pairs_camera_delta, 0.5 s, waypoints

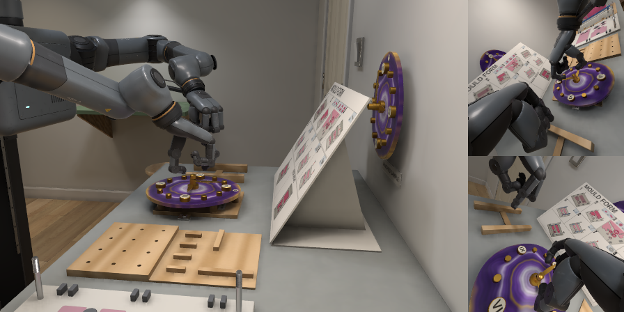R -87 38 861, 0 97 24, 92 -10 39, 24, tips 17 19 107, 26 74 109, 6 44 75, -13 40 66. L -76 -43 1019, 7 99 15, -64 -7 76, 0, tips 23 -44 81, 24 -48 124, 6 -44 75, -13 -40 67. Base. Camera 313, 0 -97 -25

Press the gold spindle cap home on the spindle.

R: position x=-32 y=-27 z=-77 rotation rx=+0.4 ry=-2.1 rz=-0.3 grip=+1 thumb thumb_x=+0 thumb_y=+0 thumb_z=+0 index index_x=+0 index_y=+0 index_z=+0 middle middle_x=+0 middle_y=+0 middle_z=-1 ring ring_x=+0 ring_y=+0 ring_z=+0 | L: position x=-12 y=+32 z=-123 rotation rx=-15.6 ry=+9.1 rz=-10.0 thumb thumb_x=+0 thumb_y=+0 thumb_z=+0 index index_x=+0 index_y=+1 index_z=+0 middle middle_x=+0 middle_y=+0 middle_z=+0 ring ring_x=+0 ring_y=+0 ring_z=+0 | base forward=+0 left=+0 turn_left=+0.0
